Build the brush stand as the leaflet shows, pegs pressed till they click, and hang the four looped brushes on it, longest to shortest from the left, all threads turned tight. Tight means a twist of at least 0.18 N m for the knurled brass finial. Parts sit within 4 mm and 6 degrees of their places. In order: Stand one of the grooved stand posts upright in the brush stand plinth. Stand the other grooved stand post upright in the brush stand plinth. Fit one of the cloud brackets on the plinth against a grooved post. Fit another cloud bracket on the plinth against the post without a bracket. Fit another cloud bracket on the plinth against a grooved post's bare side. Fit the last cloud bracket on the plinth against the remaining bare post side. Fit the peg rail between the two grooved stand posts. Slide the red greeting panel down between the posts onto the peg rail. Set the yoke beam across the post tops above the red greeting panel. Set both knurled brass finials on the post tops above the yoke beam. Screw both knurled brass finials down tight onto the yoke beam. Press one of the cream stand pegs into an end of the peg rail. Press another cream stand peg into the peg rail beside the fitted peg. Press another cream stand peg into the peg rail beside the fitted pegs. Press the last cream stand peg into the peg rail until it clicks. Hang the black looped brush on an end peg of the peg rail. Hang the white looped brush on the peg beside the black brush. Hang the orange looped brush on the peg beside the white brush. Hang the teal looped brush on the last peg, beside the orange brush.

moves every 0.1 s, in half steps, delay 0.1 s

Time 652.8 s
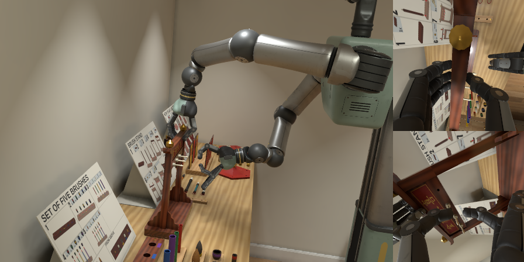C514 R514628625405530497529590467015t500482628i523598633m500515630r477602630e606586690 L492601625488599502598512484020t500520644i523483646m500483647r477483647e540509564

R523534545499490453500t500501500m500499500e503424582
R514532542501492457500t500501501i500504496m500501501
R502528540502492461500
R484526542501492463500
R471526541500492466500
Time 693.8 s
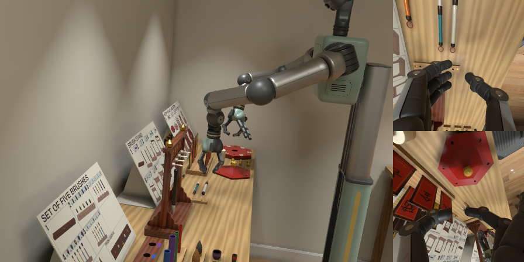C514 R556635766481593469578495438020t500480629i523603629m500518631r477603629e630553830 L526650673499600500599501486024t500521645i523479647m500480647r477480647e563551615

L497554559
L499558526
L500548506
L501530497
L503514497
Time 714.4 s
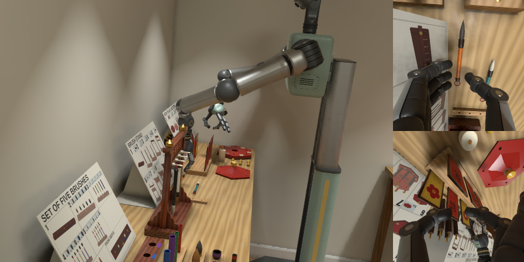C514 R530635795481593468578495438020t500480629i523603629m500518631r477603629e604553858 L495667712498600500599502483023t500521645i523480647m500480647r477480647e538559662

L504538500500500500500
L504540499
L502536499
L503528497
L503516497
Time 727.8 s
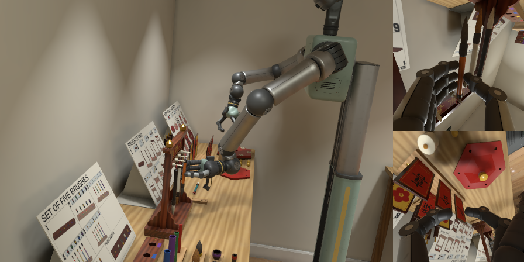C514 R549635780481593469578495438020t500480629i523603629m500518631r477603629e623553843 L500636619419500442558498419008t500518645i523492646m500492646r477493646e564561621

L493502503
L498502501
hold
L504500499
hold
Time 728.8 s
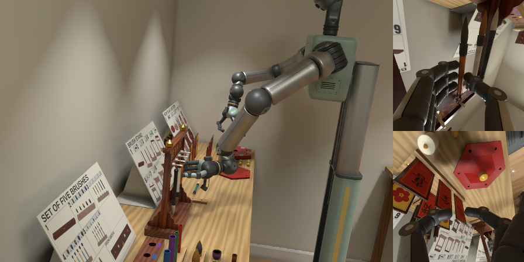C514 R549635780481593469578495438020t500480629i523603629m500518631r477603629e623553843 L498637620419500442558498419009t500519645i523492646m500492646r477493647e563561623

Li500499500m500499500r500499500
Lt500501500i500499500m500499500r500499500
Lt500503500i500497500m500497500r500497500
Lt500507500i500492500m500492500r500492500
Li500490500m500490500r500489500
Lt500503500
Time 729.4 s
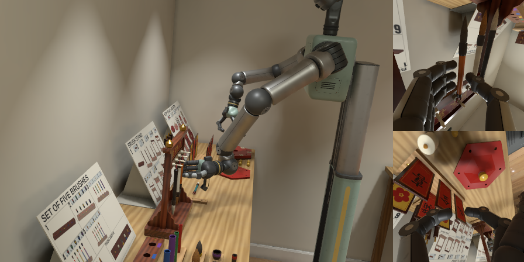C514 R549635780481593468578495438020t500480629i523603629m500518631r477603629e623553843 L498637620419500442558498419019t500524645i523486647m500487647r477487647e563561623

Lt500500499
Lt500498500
Lt500497500m500499500
L511498507t500497500m500499500
L522500513t500499500i500501500m500501500r500501500
L541500512506500500500t500499500m500501500
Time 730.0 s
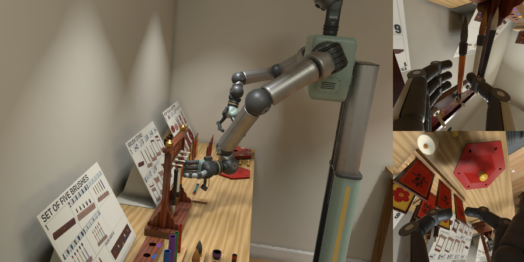C514 R549635780481593468578495438020t500480629i523603629m500518631r477603629e623553843 L499637620419500442558498419026t500524645i523480647m500480647r477480647e564561623

L557500508515498499500t500496498i500502499m500503499r500503499
L579502487532498494500t500499500i500501500m500501500r500501500
L593504469553498488500t500498500r500501500
L576496493562498479500t500496500i500502500m500502500r500502500
L546488536561500470500t500499500i500500501m500499500r500499500
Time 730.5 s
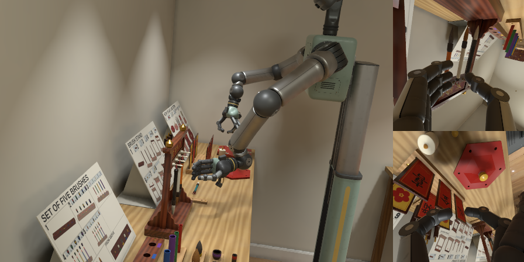C514 R549635780481593468578495438020t500480629i523603629m500518631r477603629e623553843 L516638620420517443559515421022t500522645i523481646m500482646r477481647e570558607

L518490559547498472500i500499500m500499500r500499500
L501498559532496477500i500499500
L496506557526494479500
L495506555525494480500
L496506553521494481500e552560491
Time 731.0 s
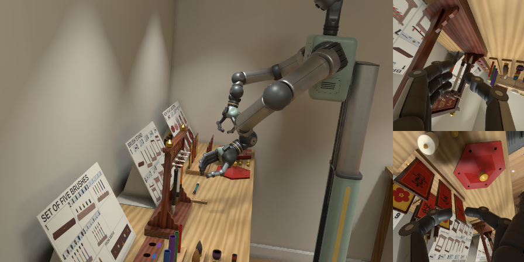C514 R549635780481593468578495438020t500480629i523603629m500518631r477603629e623553843 L521638633430556455567530432022t500520645i523481647m500481646r477481647e576552596

L494508547518492485500e550572509
L494512545518490485500e543580529
L494514545518490485500e536580544
L493514543516490485500
L493518554519488482500
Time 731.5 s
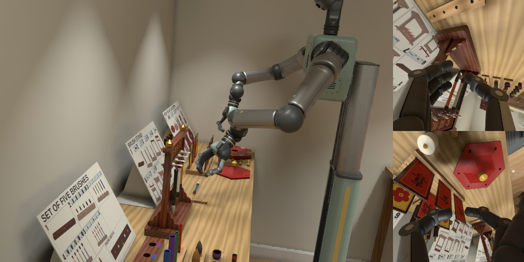C514 R549635780481593469578495438020t500480629i523603629m500518631r477603629e623553843 L520642646444573462577529443022t500520645i523481647m500481647r477481647e589572600

L492522565524484478500
L492528574527480475500e528584631
L488534588533478468500e524572653
L486542599537476462500e507544660
L487546606539474462500e474510640
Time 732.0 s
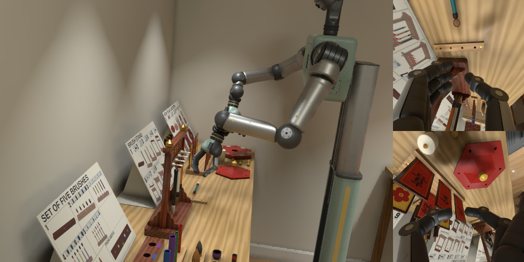C514 R549635780481593469578495438020t500480629i523603629m500518631r477603629e623553843 L517650665468591475590521463022t500520645i523481647m500481647r477481647e598595631

L486546604538474464500
L489550577529482474500
L494558545516490485500
L498554511507496495500
L499542498503498501500
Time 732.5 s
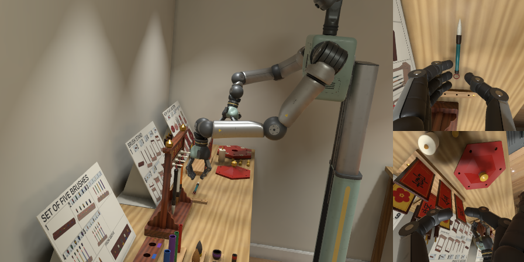C514 R549636780481593468578495438020t500480629i523603629m500518631r477603629e623553843 L514665688499600499599501484022t500520645i523481647m500481647r477481647e588592654

L500524494
hold
hold
hold
hold
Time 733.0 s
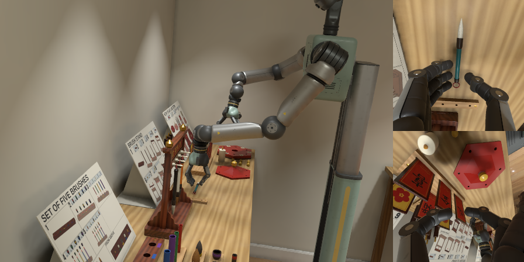C514 R549635780481593468578495438020t500480629i523603629m500518631r477603629e623553843 L514672689499600500599501485022t500520645i523481647m500481647r477481647e587592652

hold
hold
L500498496
hold
L501498497
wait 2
L500512500
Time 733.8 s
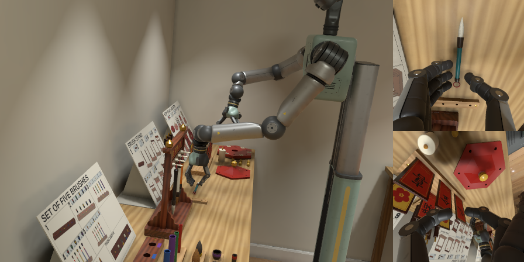C514 R549635780481593468578495438020t500480629i523603629m500518631r477603629e623553843 L514672688499600500599501485022t500520645i523481647m500481647r477481647e587592652

L498526501
L500530500
L502528499
L502522499
L502514499
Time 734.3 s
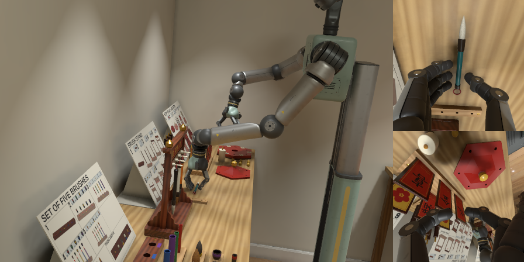C514 R549635780481593468578495438020t500480629i523603629m500518631r477603629e623553843 L513678689499600500599501485022t500520645i523481647m500481647r477481647e585590651

L504510499
L504512499i500501500m500501500r500501500
L504514499502500499500t500496500i500504500m500504500r500505500
hold
Lt500496500i500504500m500504500
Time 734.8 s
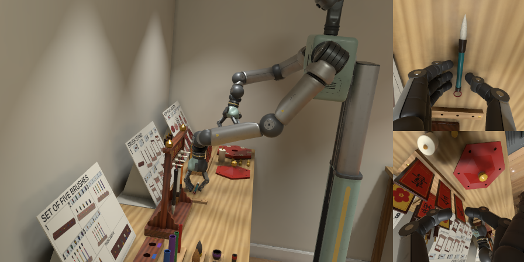C514 R550635780481593468578495438020t500480629i523603629m500518631r477603629e623553843 L513679689499600500599501485022t500521644i523482646m500482646r477482646e584589652

Li500504500m500504500r500505500
Lt500496500i500504500m500504500r500505500
Li500504500m500504500
Li500504500m500504500r500505500
Li500504500m500504500r500504500
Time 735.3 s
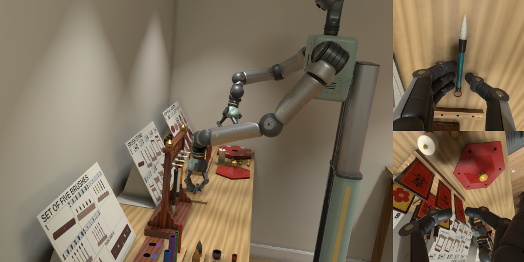C514 R549635780481593468578495438020t500480629i523603629m500518631r477603629e623553843 L513679689499600500599501485016t500521645i523488646m500487646r477488646e584589652

Li500504500m500504500r500504500
Lt500501500i500505500m500504500r500505500
Lm500504500
Li500504500m500504500r500504500
Lt500495499i500501499m500501499r500501499
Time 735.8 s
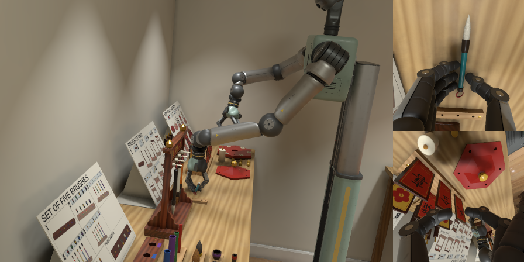C514 R549635780481593468578495438020t500480629i523603629m500518631r477603629e623553843 L513679689499600500599501485012t500522645i523493646m500492646r477493646e583589652

Lt500490497i500502498m500502498r500502498
Lt500485496i500504498m500504498r500504498
Lt500490498i500503499m500502499r500502499
Lt500496500i500501500m500500501r500501500
Lm500499500r500500501
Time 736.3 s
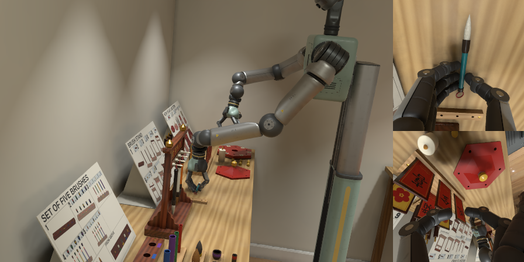C514 R550635780481593468578495438020t500480629i523603629m500518631r477603629e623553843 L513679689499600500599501485008t500520644i523495645m500495645r477495645e584589652

hold
L504512499
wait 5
L504510499
L504508499
L504506499
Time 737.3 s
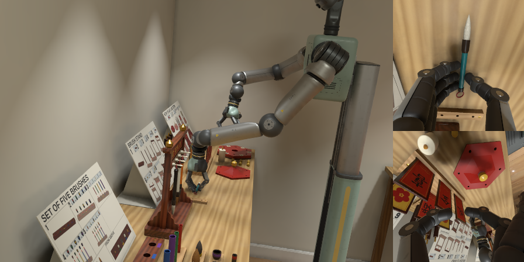C514 R549635780481593468578495438020t500480629i523603629m500518631r477603629e623553843 L513679689499600500599501485009t500520644i523494646m500494645r477495646e584589652

L504504499
L504500499
L504498499
L504492499t500495499m500501500r500501499
L504480499
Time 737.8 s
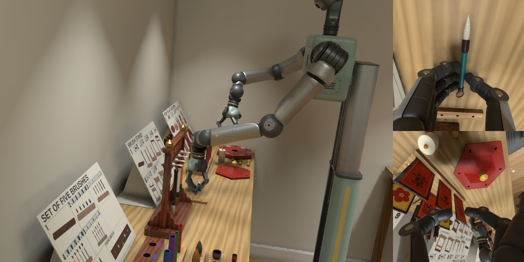C514 R549635780481593468578495438020t500480629i523603629m500518631r477603629e623553843 L513679689499600500599501485009t500520644i523494646m500493645r477494646e584590652

L502466495501502502500r500502498
L503446486497510510500t500497499m500501500r500501500
L503432469495520521500t500497499i500502500m500502500r500501500
L502432450491530533500t500502501i500499501m500499501r500498501
L502460461493524526500t500499502i500500501m500501501r500500501
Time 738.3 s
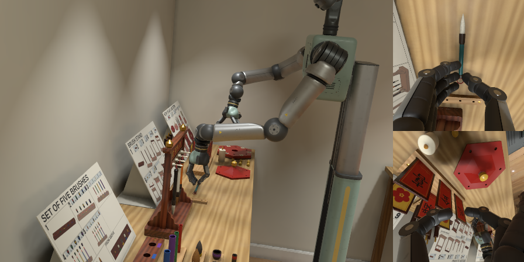C514 R549635780481593468578495438020t500480629i523603629m500518631r477603629e623553843 L513668686491600499597509477003t500515643i523496646m500495645r477496645e591594647

L504488483i500500501
Lt500497501r500501501
L500500500t500496500
Lt500495500
Lt500495500
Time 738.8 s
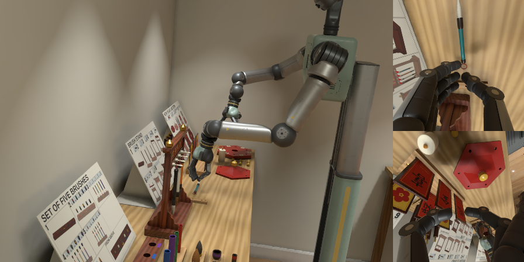C514 R549635780481593468578495438020t500480629i523603629m500518631r477603629e623553843 L513663681480598497593518467001t500514645i523496647m500496646r477495647e595595639

Lt500495500
L500496500501502502500t500495500
L493490511501508504500t500497498i500502499m500502499r500502499
L486480525500518506500t500497498m500503499
L477468541501530508500t500497498
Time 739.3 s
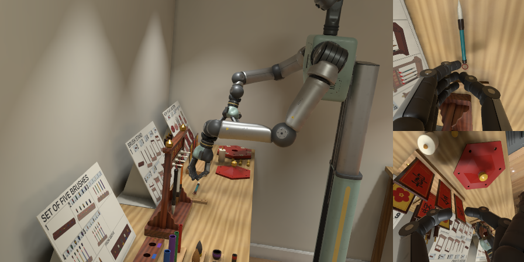C514 R549635780481593469578495438020t500480629i523603629m500518631r477603629e623553843 L512662682478598498591520465000t500509645i523496647m500494647r477496647e595595638

L470454556501542513500
L467440572500552517500
L468432580500560522500e449466496
L469420587498570524500e439456491
L473414587497576525500e435448492
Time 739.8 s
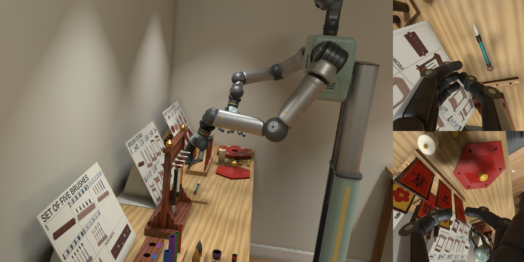C514 R549635780481593468578495438020t500480629i523603629m500518631r477603629e623553843 L504649699467594509566530431000t500509645i523497646m500494647r477497646e585589639

L484414581494578524500e435444492
L493414573490580525500e433436487
L501418559488580526500e436428484
L511426545485578523500e440420482
L519438527482574520500e445418480
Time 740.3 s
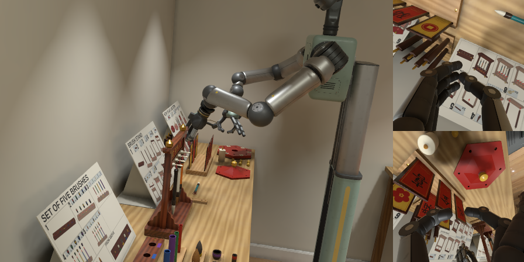C514 R549635780481593468578495438020t500480629i523603629m500518631r477603629e623553843 L500627721460587530495530405000t500509645i523497646m500494647r477498646e568573635

L525446510479574517500e449414479
L531456491476572511500e455410476
L532466473475568507500e463410476
L533474458474564505500e471412475
L533480447475556503500e479418478
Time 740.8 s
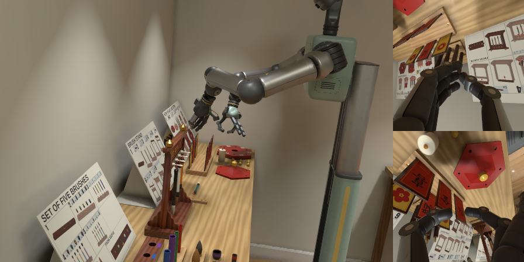C514 R549635780481593468578495438020t500480629i523603629m500518631r477603629e623553843 L507614723470589536432507427000t500509645i523497646m500494647r477498646e556550629

L532484437474550499500e485422478
L530486431475542497500e490430480
L526488434479536495500e494436483
L525488435481532494500e496440484
L521488443485526493500e499456487
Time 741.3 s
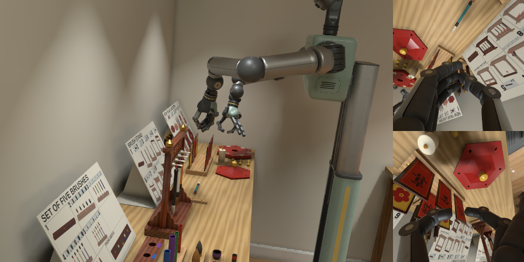C514 R549635780481593468578495438020t500480629i523603629m500518631r477603629e623553843 L515610706484596525407495463000t500509645i523497646m500494647r477498646e553530621

L518490451488518492500e502464489
L516492462491514493500e502470493
L511494472492508497500e501480497
L507496485496504500500
hold
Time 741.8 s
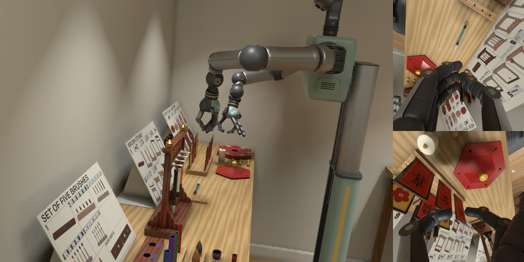C514 R549635780481593468578495438020t500480629i523603629m500518631r477603629e623553843 L519608694493598517402497480000t500509645i523497646m500494647r477498646e553521617

hold
hold
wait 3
L503498501
hold
hold
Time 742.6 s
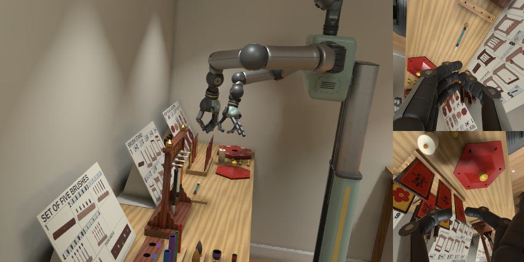C514 R549635780481593468578495438020t500480629i523603629m500518631r477603629e623553843 L520608694493598516402497480000t500509645i523497646m500494647r477498646e553520618

hold
L501510497501486497500t500498499
L500522496500468494500t500502500i500495501m500498500r500495501
L500532496499450492500t500508500i500488501m500491500r500488501
L498538494501438491500t500511500i500484500m500491499r500484500
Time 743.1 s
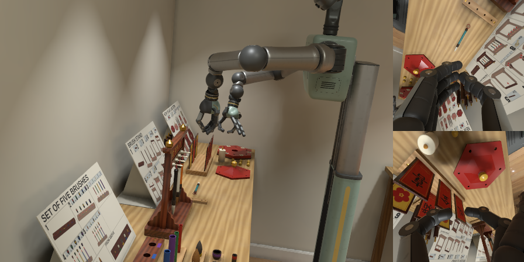C514 R549635780481593468578495438020t500480629i523603629m500518631r477603629e623553843 L520611694494599515405499469000t500509645i523497646m500494647r477497646e553522618

L498544494501432491500i500487500m500488499r500487500
L496542495501434491500m500492500
L498544494500432489500
L498542494499432492500
L498544494499430492500e498526518
